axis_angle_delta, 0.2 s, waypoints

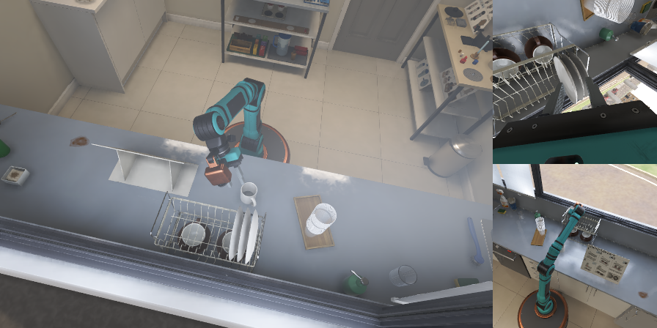R 748 71 432, 37 54 -76, -26 84 47, 40. Base. Camera 1196 178 1329, -51 -9 -86, -27 96 6

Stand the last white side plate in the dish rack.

position: -6.3 -0.5 0.0; rotation: -0.86 0.49 0.14 0.3
base: 0.0 0.0 0.0
